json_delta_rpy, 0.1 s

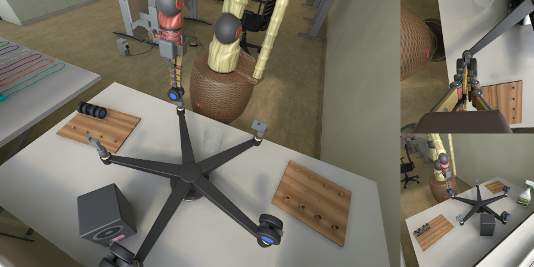R 408 55 241, 0 0 -100, 95 32 0, 0. Base. Camera 790 539 679, -48 -41 -78, -70 71 6

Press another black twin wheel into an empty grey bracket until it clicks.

{"arm": {"position": {"x": -0.5, "y": 0.1, "z": -3.2}}}
